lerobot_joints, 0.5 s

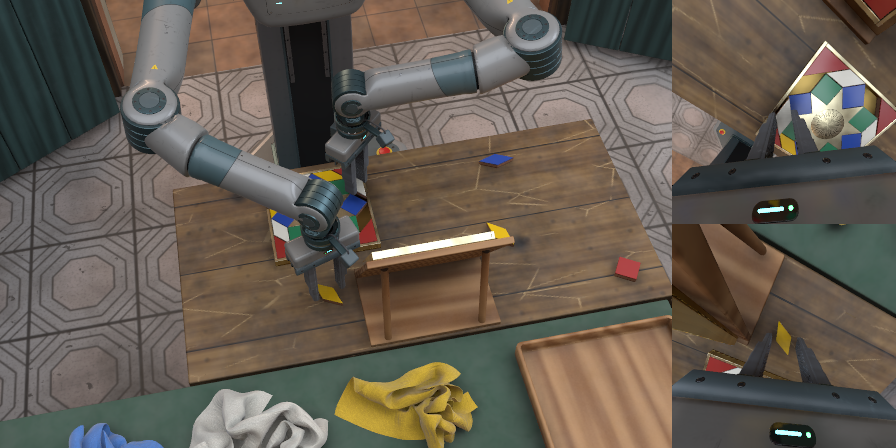R joints 86 17 -96 72 -92 81 -142, 708 -78 37, 0 0 -100, 30 -95 0, 45. L joints 89 20 -101 118 -97 80 -37, 474 25 46, 1 0 -100, 71 -71 0, 28. Torso joints 667. Base. Camera 1609 -151 1471, -59 7 -81, 18 98 -5
{"right_j1.pos": 85.9, "right_j2.pos": 17.2, "right_j3.pos": -96.3, "right_j4.pos": 72.5, "right_j5.pos": -91.8, "right_j6.pos": 81.4, "right_j7.pos": -141.7, "right_grip.pos": 35, "left_j1.pos": 88.8, "left_j2.pos": 20.1, "left_j3.pos": -101.2, "left_j4.pos": 117.7, "left_j5.pos": -97.1, "left_j6.pos": 80.4, "left_j7.pos": -36.7, "left_grip.pos": 22, "t1.pos": 667.1, "forward.pos": 0.0, "left.pos": 0.0, "turn_left.pos": 0.0}

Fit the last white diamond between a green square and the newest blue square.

{"right_j1.pos": 85.1, "right_j2.pos": 16.9, "right_j3.pos": -96.6, "right_j4.pos": 71.9, "right_j5.pos": -92.3, "right_j6.pos": 80.7, "right_j7.pos": -142.4, "right_grip.pos": 35, "left_j1.pos": 87.9, "left_j2.pos": 20.1, "left_j3.pos": -101.9, "left_j4.pos": 117.6, "left_j5.pos": -98.2, "left_j6.pos": 80.0, "left_j7.pos": -36.7, "left_grip.pos": 19, "t1.pos": 667.1, "forward.pos": 0.0, "left.pos": 0.0, "turn_left.pos": 0.0}
